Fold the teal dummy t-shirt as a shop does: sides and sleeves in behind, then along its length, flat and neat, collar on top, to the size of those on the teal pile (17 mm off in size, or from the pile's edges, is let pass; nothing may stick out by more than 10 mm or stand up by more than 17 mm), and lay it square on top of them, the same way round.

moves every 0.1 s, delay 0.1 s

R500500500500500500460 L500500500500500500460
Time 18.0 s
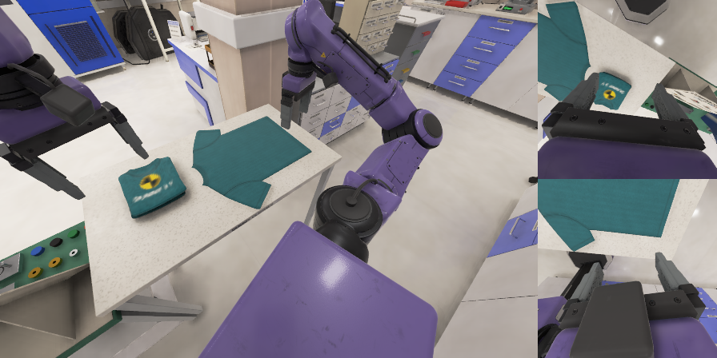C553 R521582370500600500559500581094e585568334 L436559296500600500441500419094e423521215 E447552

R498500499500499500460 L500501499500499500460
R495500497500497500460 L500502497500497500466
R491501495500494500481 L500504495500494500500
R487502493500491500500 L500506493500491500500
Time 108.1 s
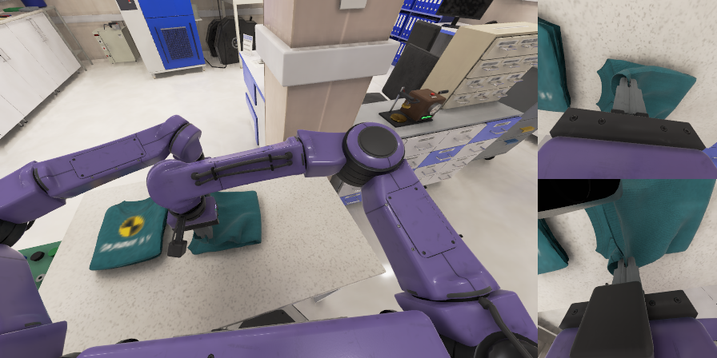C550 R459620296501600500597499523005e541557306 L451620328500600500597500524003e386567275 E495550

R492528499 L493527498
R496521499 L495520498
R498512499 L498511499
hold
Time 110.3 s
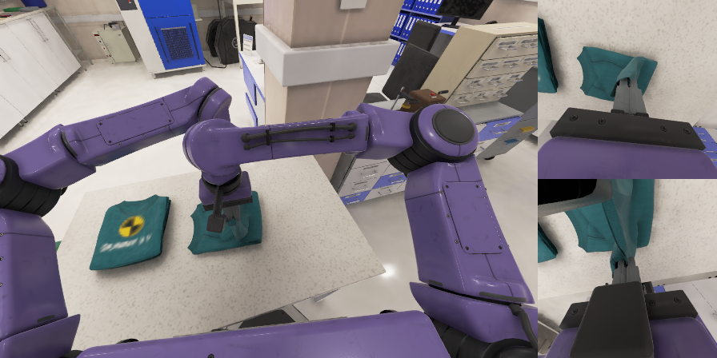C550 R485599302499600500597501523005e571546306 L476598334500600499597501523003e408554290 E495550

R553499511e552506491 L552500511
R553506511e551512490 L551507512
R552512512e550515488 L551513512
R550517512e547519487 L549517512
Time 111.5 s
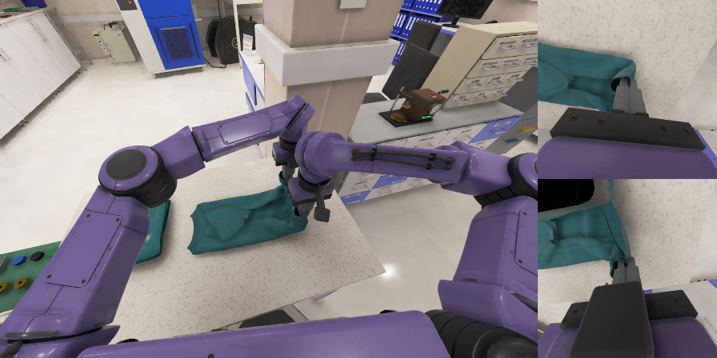C550 R527614312500600500597500523005e609562294 L517613344500600499597501523003e446562299 E495550

R482487495e487491509 L482487497
R473481494e479486513 L473482494
R465481492e471485517 L465482492
R460483491e465484518 L460484490
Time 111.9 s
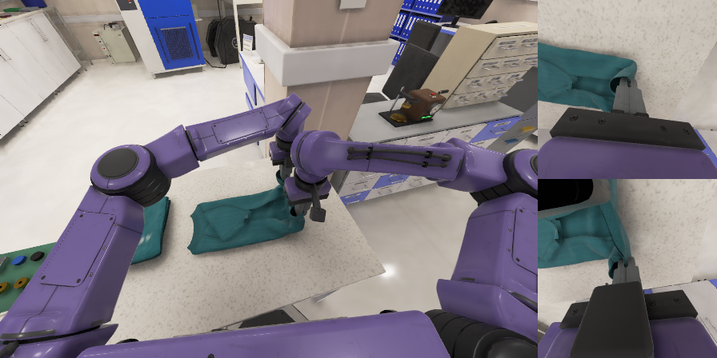C550 R521610311500600500597500523005e602558298 L512610343500600500597500523003e438559299 E495550

R456487490e460485518 L456487489
R454490489e458485516 L454490489
R452493488e456487515 L452493489
R452496488e455490513 L452495489
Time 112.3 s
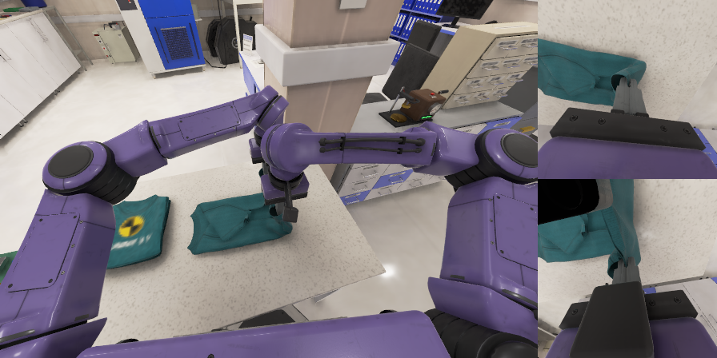C550 R506605307501600500597499523005e588552304 L497605339500600500597500523003e423557296 E495550

R452499488e454493511 L452499488
R452503489e454496509 L452502488
R452506489e453498507 L452507489
R453510490e454502506 L452510489
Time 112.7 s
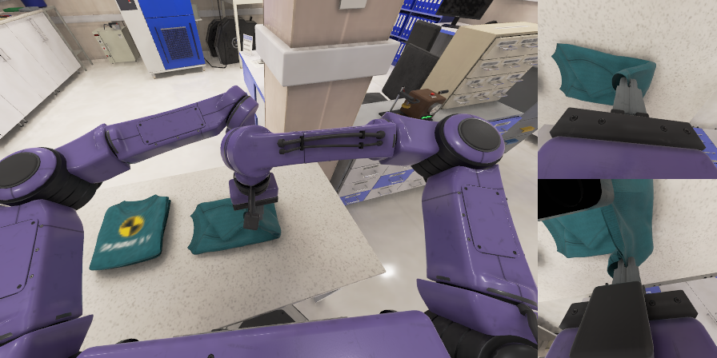C550 R490605303501600500597499523005e571550307 L481605335500600500597500523003e407558290 E495550

R454514490e455506504 L454514489
R456517490e458510503 L456517489
R458522490 L458521490
R459526490 L459524491
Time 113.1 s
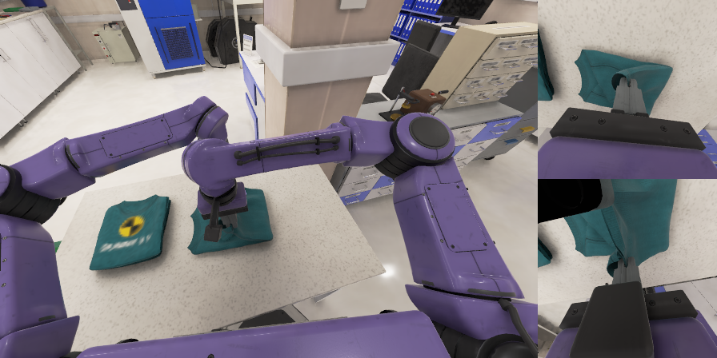C550 R476609300501600500597499523005e559551308 L467609332500600500597500523003e398560285 E495550

R460529491e460517498 L461528491
R462531492e463520497 L463531491
R468531493e469521497 L470532492
R476531495e477521498 L478531494
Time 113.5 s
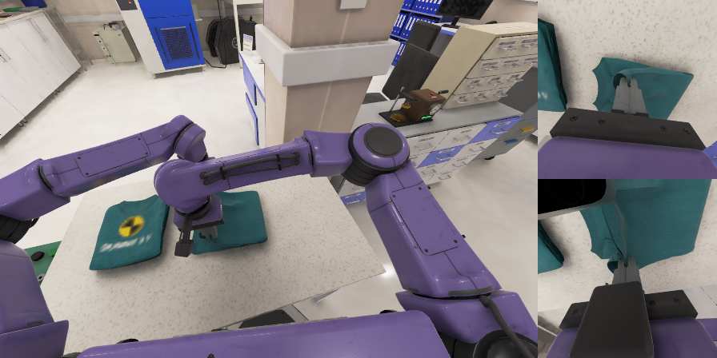C550 R461619296501600500597499523005e542558307 L452619328500600500597500523003e386566275 E495550

R486527497 L487527497
R493522499 L493521498
R498514500 L497513499
hold
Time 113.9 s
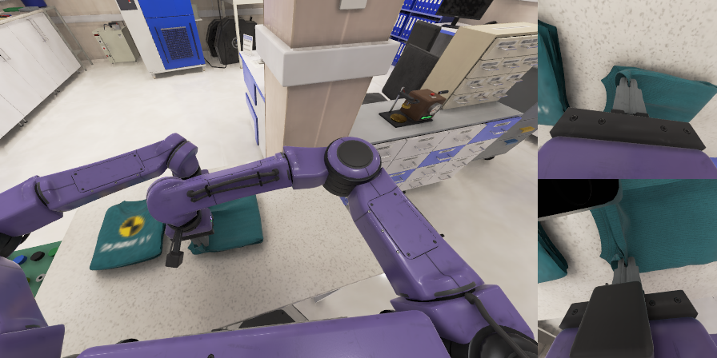C550 R456628295500600500597500523005e538563307 L447629327500600500597500523003e383569273 E495550

hold
hold
R499499500500500500524 L500499500500500500525
R498497500 L499497500
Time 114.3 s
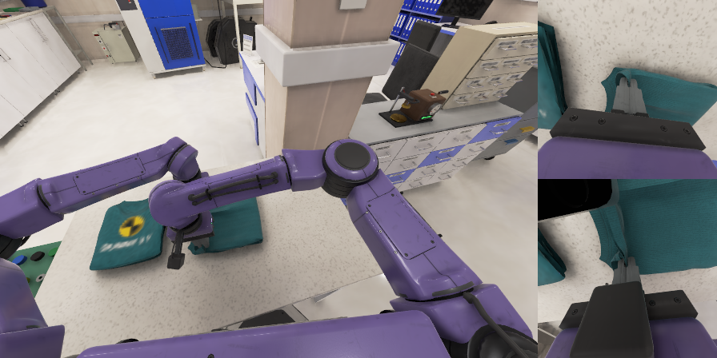C550 R455629295500600500597500523005e538563307 L447629327500600500597500523003e383570273 E495550

R497495499 L497494500
R496492498 L496492499
R495489498 L495489499
R494486498 L494487498
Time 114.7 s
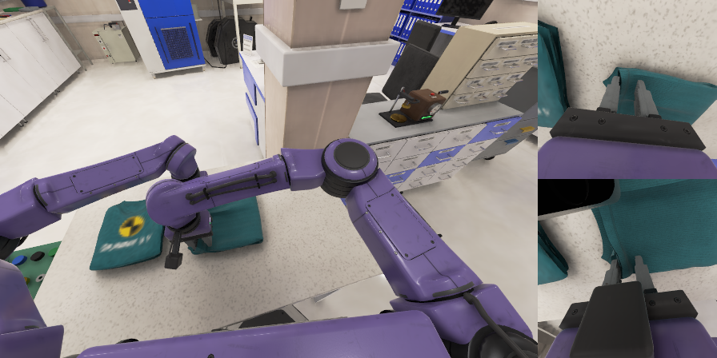C550 R455628295500600500597500523029e537562306 L446628327500600500597500523028e383569272 E495550

R493484498 L493485499
R492484497e494494496 L493486498
R491485496e493497496 L492487499
R490488497e492496495 L491488500
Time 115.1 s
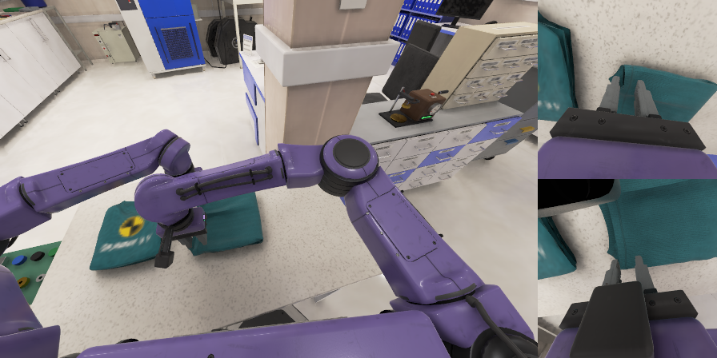C550 R452622294500600500597500523029e534559305 L444623326500600500597500523028e381567270 E495550

R491491497e493498496 L492491500
R492494497e493497496 L493494501
L496497500
hold
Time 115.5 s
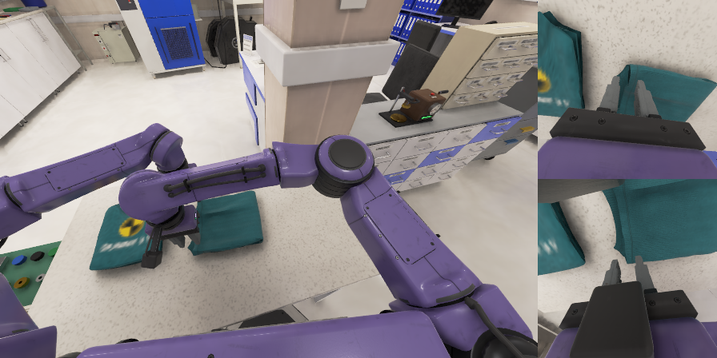C550 R449619293500600500597500523029e532558303 L441620326500600500597500523028e381566268 E495550

hold
L500499500
hold
hold
R500502501500500499510 L501502500501500499512
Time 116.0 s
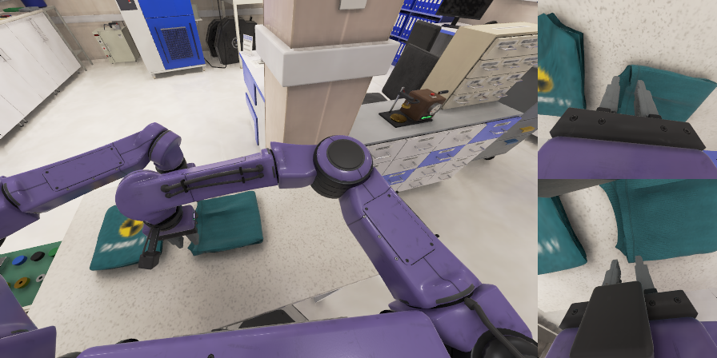C550 R449619293500600500597500523029e532558303 L441620326500600500597500523028e380566268 E495550

R501504502500500498500 L502504499501499498500
R502508503501500496500 L503508498501499496500
R503511503502500495500 L504510498502500494500
R503514503502500494500 L504513497502500493500
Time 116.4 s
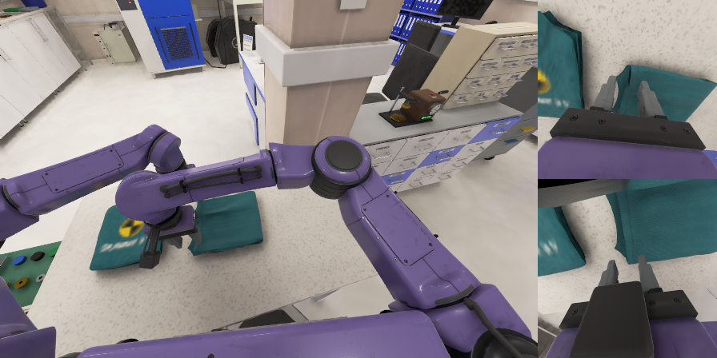C550 R449621293503600501597497523039e530559302 L441621326503600501597497524040e379567267 E495550

R502515503502500494500 L504514498502500493500e493514491
R502516502502500494500 L502516499502500494500e495514493
R501517501501500495500 L501517500502500495500
R501518500501500496500e491510497 L501518500502500496500
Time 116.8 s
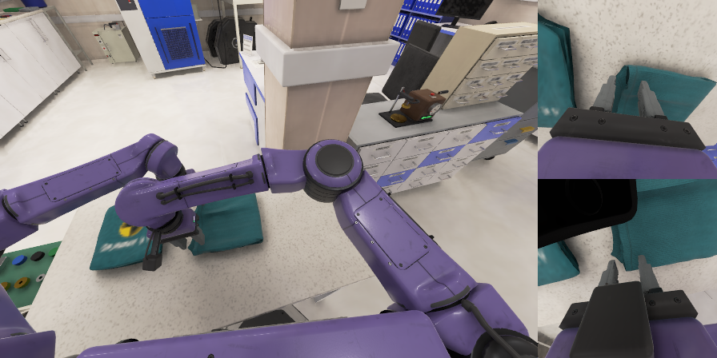C550 R450626294510599503597490523039e527560301 L442626326510599503597489523040e377572264 E495550

R500518500501500497500e491510497 L500518499501500496500
R500516500501500497500e494511498 L500516499
R500513500e495506498 L500513500
R500508500e497504499 L500508500500500499500
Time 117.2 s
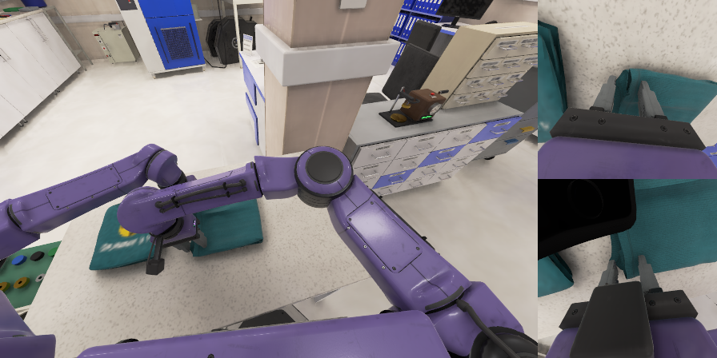C550 R450632294514599504596485523039e524563300 L443632325514599504596485523040e376574263 E495550

Re499502500
L500501500
hold
hold
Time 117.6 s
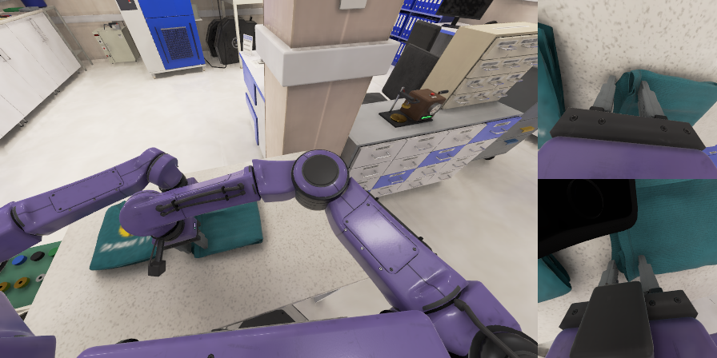C550 R450634294515599504596485523039e524564300 L442633325515599504596484523040e376575262 E495550

hold
R501501500
L501502500
R501502500 L501503500
R500502500 L501504500
R500502500
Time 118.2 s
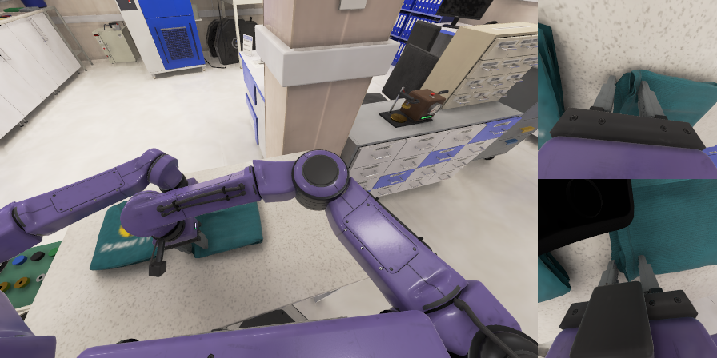C550 R450634294515599504596485523039e524564300 L443634326515599504596484523040e376575263 E495550

R500502500
L501503500
R500502501
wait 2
R500502500500500500490 L500503500500500500490
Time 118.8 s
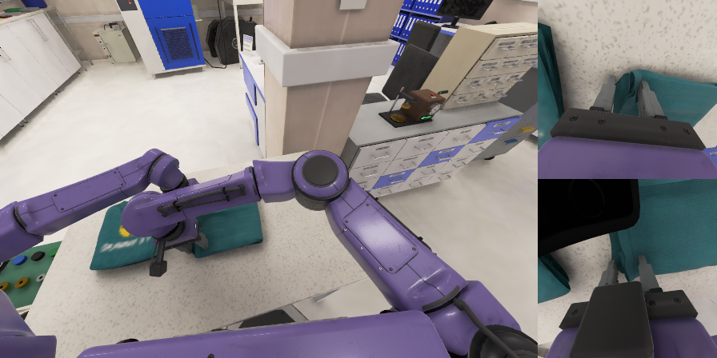C550 R450634295514599504596485523038e524564300 L443634326515599504596485523040e376575263 E495550

R501503501500500499500 L501503501500500499500
R502503501500500498500 L502503501
R502502501501500498500 L502503501501500498497
R503502501501500497500 L503502501501500498500
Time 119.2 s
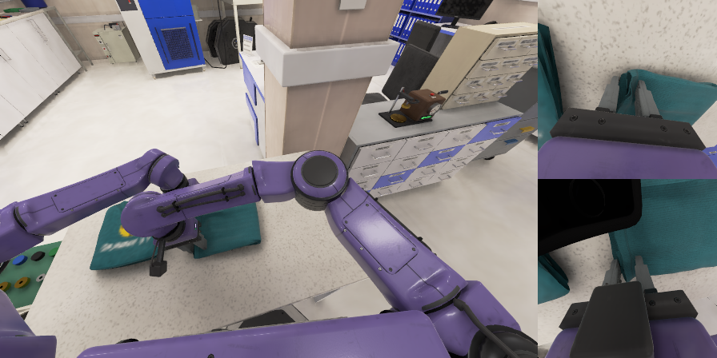C550 R450634295516599504596484523029e524564300 L443634326516599505596484523028e376575263 E495550

L503502501500500497500
R503502502500500498500 L503503501
hold
hold
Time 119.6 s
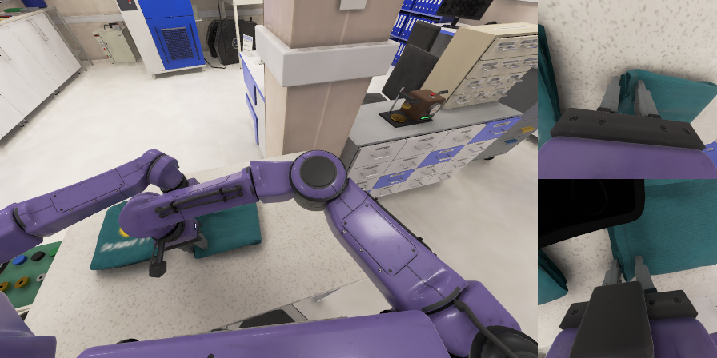C550 R451634295518598505596482523029e523563300 L444634326518598505595481523028e376576263 E495550

R501502501500500499500 L501503500500500500504
hold
L500503500500500500497
hold
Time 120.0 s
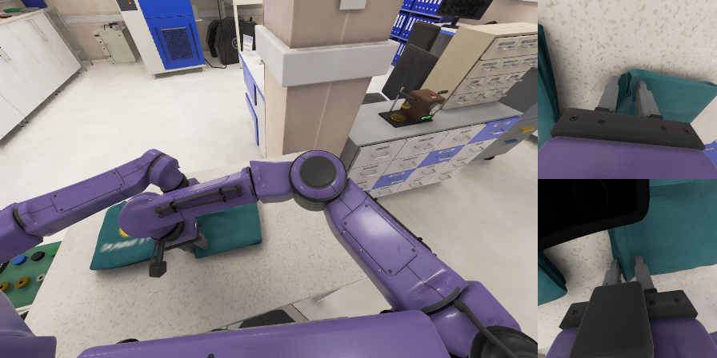C550 R451634295518598505596481523029e523563299 L444634326518598505596481523029e376576263 E495550

L500503501
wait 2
R501502501500500499490 L500503500500500499490
R502502502 L501503501
R502502502500500498500 L502502501501500498500
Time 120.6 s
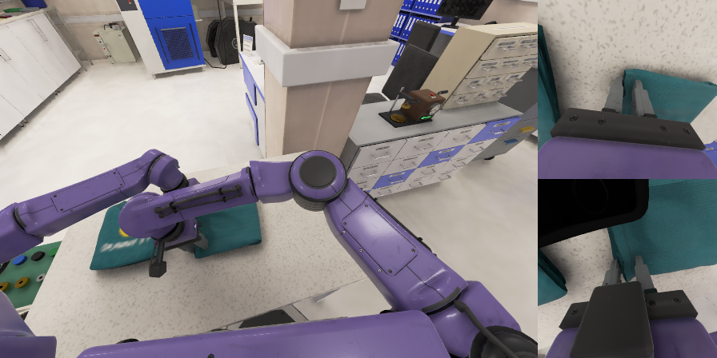C550 R451634295519598505595481523019e522563299 L444634326519598505595481523020e376576262 E495550

R503502502500500498500 L502502501501500498500
R503502502501500497500 L503502501501500497500
R504502502501500497500 L503502501
R503502502501500497500 L503503501500500498500
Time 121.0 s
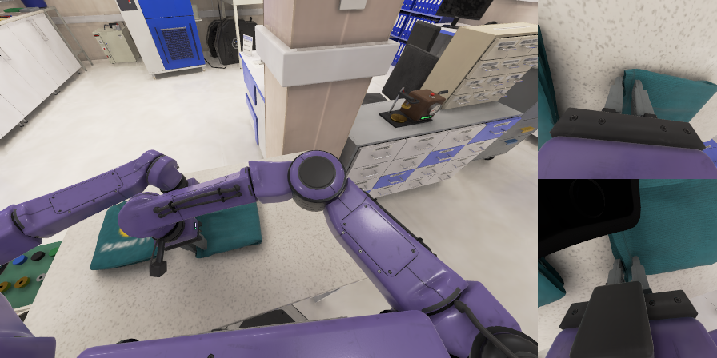C550 R452634295521598506595478523019e522563299 L445634326521597506595478523019e376576262 E495550

hold
L502503501500500499500
hold
hold
